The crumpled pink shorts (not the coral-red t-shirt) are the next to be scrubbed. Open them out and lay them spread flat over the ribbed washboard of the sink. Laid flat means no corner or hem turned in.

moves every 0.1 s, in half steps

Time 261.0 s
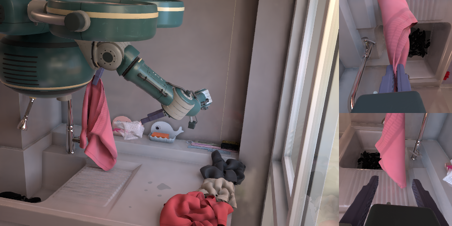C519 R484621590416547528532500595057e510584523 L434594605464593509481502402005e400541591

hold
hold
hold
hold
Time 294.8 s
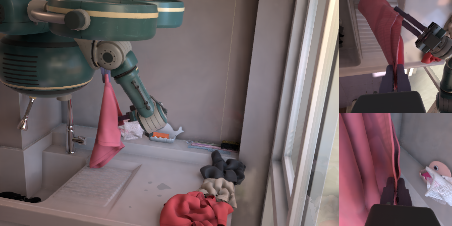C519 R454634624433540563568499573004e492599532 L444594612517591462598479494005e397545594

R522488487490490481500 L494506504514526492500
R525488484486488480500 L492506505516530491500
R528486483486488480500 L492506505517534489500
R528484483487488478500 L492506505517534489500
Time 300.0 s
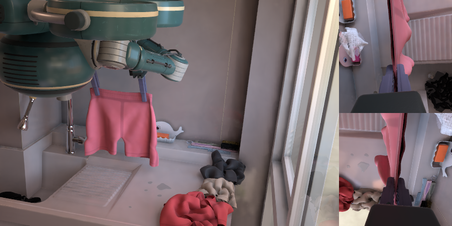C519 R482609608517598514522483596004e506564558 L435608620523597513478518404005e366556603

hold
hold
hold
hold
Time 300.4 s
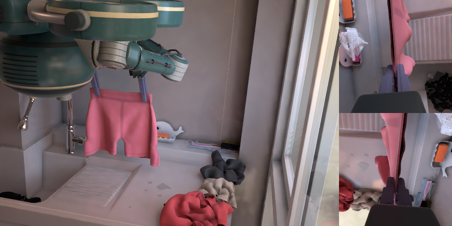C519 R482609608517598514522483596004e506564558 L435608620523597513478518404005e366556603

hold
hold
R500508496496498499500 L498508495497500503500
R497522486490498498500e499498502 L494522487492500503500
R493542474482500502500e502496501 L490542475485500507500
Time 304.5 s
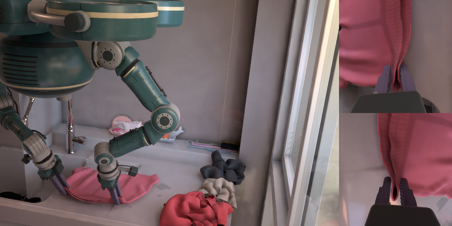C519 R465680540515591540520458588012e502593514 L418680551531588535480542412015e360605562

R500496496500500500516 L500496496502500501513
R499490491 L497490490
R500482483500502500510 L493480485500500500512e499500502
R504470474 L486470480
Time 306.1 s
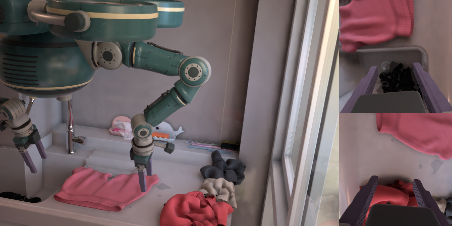C519 R489655529508594534521465591060e520556507 L396655550521593530479534408060e340597568

hold
hold
hold
hold
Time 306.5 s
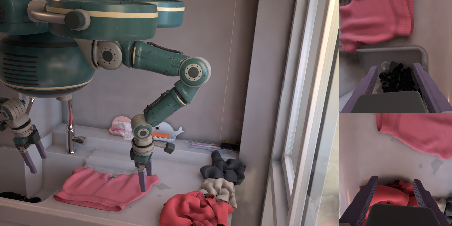C519 R489655529509594534521465591060e520556507 L395655550520593530479534408060e340597568

hold
hold
hold
hold
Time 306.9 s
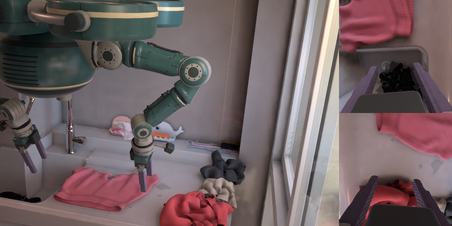C519 R489655529509594534521465591060e520556507 L396655550520593530479534408060e340597568

hold
hold
hold
hold
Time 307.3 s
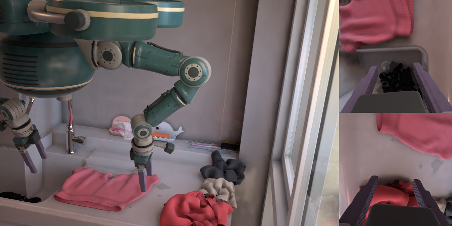C519 R489655529509594534521465591060e520556507 L396655550520593530479534408060e340597568

done
